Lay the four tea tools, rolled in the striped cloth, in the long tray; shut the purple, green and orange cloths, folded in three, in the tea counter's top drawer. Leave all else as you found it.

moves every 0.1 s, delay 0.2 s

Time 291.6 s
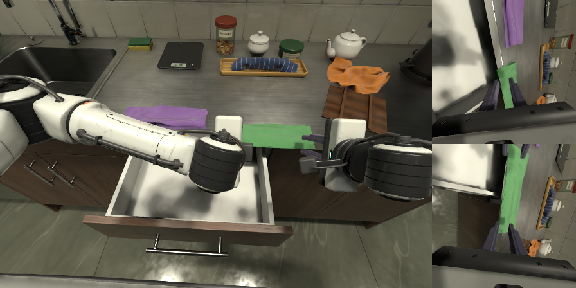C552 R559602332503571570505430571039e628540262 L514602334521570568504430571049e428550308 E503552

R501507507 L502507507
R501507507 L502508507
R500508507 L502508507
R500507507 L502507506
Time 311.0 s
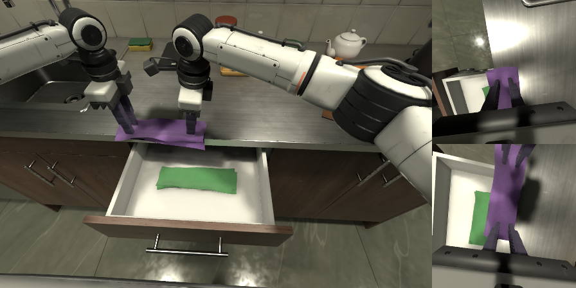C552 R482605350488599511505489599024e554543303 L438606351500600500505500600024e390541292 E503552

R500495489511501498500 L498494492515500499500
R500496487512501498500 L498495490517500499500
R500497488512500499500 L498496490517500499500
R500498488513500499500 L499497490516500499500
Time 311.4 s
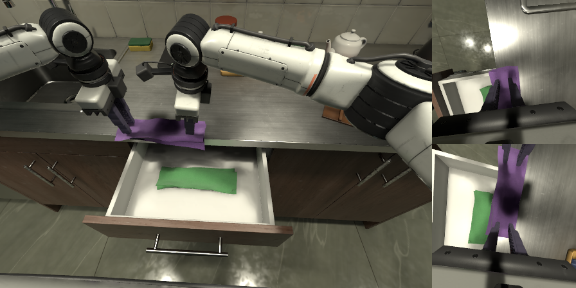C552 R482602346490596525506476597024e559541303 L438603348500598519505481598024e380540283 E503552

R501499489514499500500 L500498490516500499500
R501499489515498501500 L500499490516500499500
R502500489515498502500 L500500490516500499500
R502501489515498502500e508501499 L500500490516500499500
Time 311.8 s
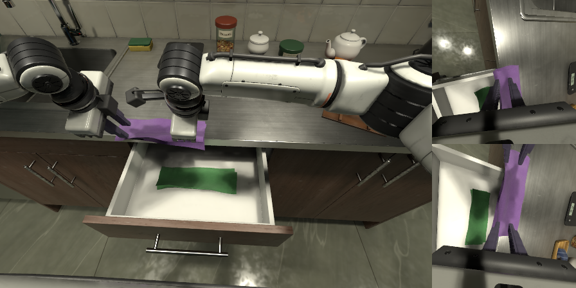C552 R482601341490589544505456590024e564541303 L437601344502590543505456590024e372541272 E503552

R502501490515498502500e506500500 L501500490515501499500
R501500491513498502500 L501500492512501500500e493504484
R501500493510498502500 L500500494510500500500e496501489
R501500496507499501500 L500499496507500499500
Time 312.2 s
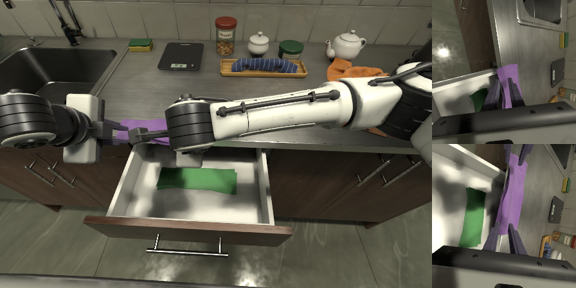C552 R483601336486576563504436577024e567541303 L438601339503577563504437577024e368542262 E503552

R501502498504500500500 L501500497504500499500
R500500499
L500501500
hold
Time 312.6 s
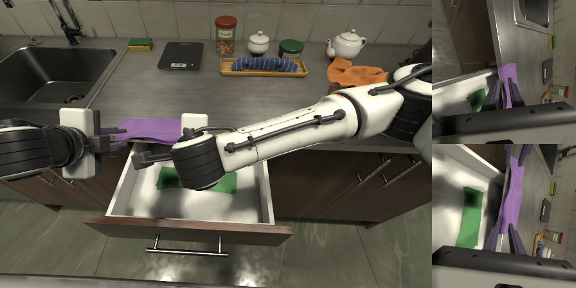C552 R483601335484569570504429571024e567543303 L438601337504571570503430571024e367543260 E503552

hold
R500501501500500500540 L500501500500500501540
R500501502 L500501501
R500503503 L500502503500500500500
R499504503 L500503504
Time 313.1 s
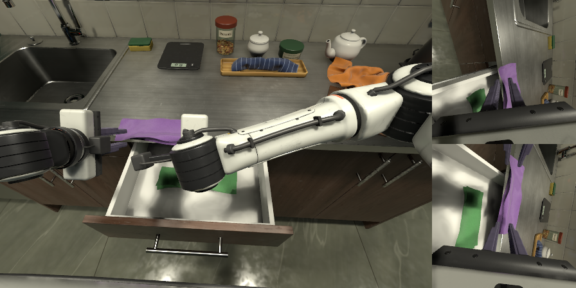C552 R483601335484569570504429571024e567543303 L438601338504571570504430571024e367543260 E503552

R499505504 L500505504
R499505505 L500506505
R498506506 L500507506
R498507507 L500507507
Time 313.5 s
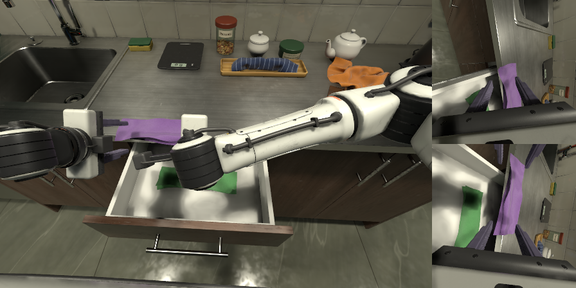C552 R483603337484570570504430571064e567544302 L438603339504571570504430571064e368544261 E503552

R498506507 L500507507
R498506506 L501506506
R499505505 L500505505
R499504504 L500504504
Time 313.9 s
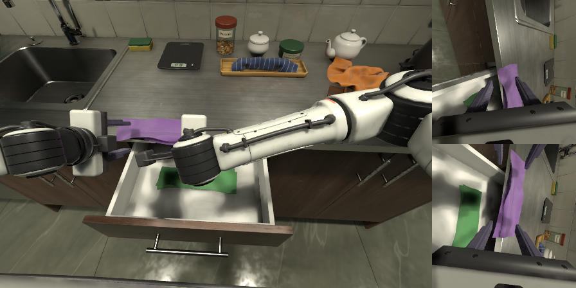C552 R482606340484569570504429571064e566545302 L438606343503571570504430571064e369545263 E503552

hold
R500501501 L500501501
L500501501
hold
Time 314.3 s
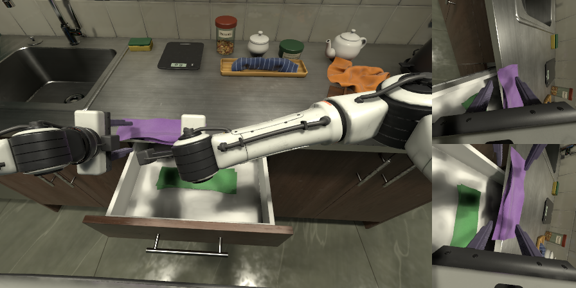C552 R482607341484570570504430571064e566546302 L438607344504571570504430571064e369546264 E503552

L500500500
hold
R500500500500500500496 L500500500500500500496
L500500500
hold
L500500500500500500496
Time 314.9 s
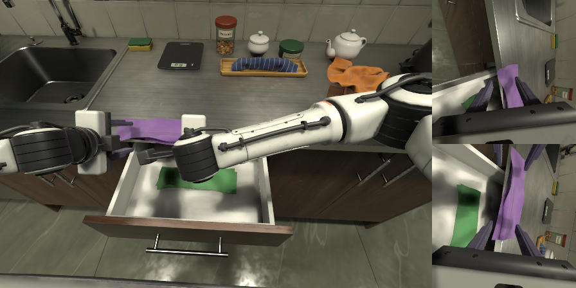C552 R482607341484570570504430571064e566546302 L438608344504571570504430571064e369546264 E503552

R500500500500500500496
L500500500500500500496
R500500500500500500496
L500500500500500500496
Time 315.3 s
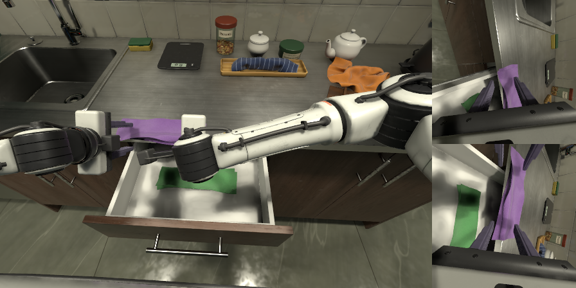C552 R482607341484570570504430571056e566546302 L438608344504571570504430571053e369546264 E503552

R500500500500500500496
L500500500500500500496
R500500500500500500496
L500500500500500500496
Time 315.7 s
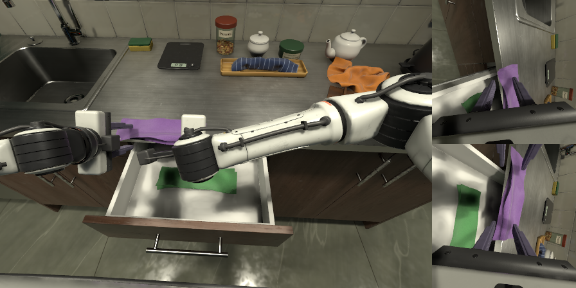C552 R482607341484570570504430571048e566546302 L438608344504571570504430571045e369546264 E503552

R500500500500500500496
L500500500500500500496
R500500500500500500496
L500500500500500500496
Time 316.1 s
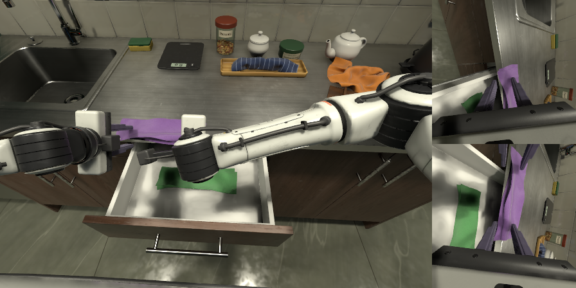C552 R482607341484570570504430571040e566546302 L438608344504571570504430571037e369546264 E503552

R500500500500500500496
L500500500500500500496
R500500500500500500496
L500500500500500500496
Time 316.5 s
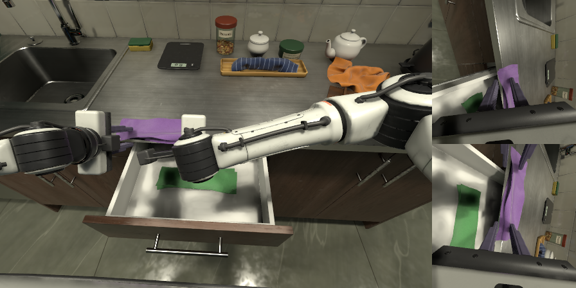C552 R482607341484570570504430571032e566546302 L438608344504571570504430571029e369546264 E503552

R500500500500500500496
L500500500500500500496
R500500500500500500496
L500500500500500500496
